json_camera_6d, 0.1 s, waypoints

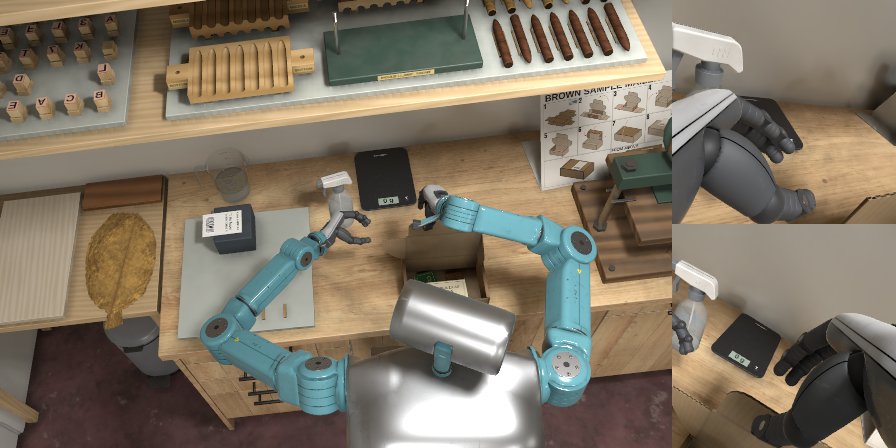R 218 -20 1620, -13 48 87, -5 -88 48, 43, tips 15 18 125, 21 76 125, 4 76 125. L 80 18 1783, 90 19 38, 4 85 -53, 40, tips 15 -20 124, 21 -74 126, 4 -75 125. Base. Camera 1676, -8 -53 -84
{"right": {"position": [0.218, -0.020, 1.620], "rotation": [-0.990, -0.017, -0.138, -0.052, -0.877, 0.477], "gripper": 0.043, "thumb": [0.015, 0.018, 0.125], "index": [0.021, 0.076, 0.125], "middle": [0.004, 0.076, 0.125]}, "left": {"position": [0.080, 0.018, 1.783], "rotation": [0.427, -0.497, -0.755, 0.044, 0.846, -0.532], "gripper": 0.040, "thumb": [0.015, -0.020, 0.124], "index": [0.021, -0.074, 0.126], "middle": [0.004, -0.075, 0.125]}, "base": [0.000, 0.000, 0.000]}

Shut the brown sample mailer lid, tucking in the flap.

{"right": {"position": [0.218, -0.020, 1.619], "rotation": [-0.990, -0.013, -0.138, -0.054, -0.878, 0.475], "gripper": 0.043, "thumb": [0.015, 0.018, 0.125], "index": [0.021, 0.076, 0.125], "middle": [0.004, 0.075, 0.125]}, "left": {"position": [0.080, 0.018, 1.782], "rotation": [0.441, -0.496, -0.748, 0.043, 0.844, -0.535], "gripper": 0.040, "thumb": [0.015, -0.020, 0.124], "index": [0.022, -0.073, 0.126], "middle": [0.004, -0.074, 0.125]}, "base": [0.000, 0.000, 0.000]}
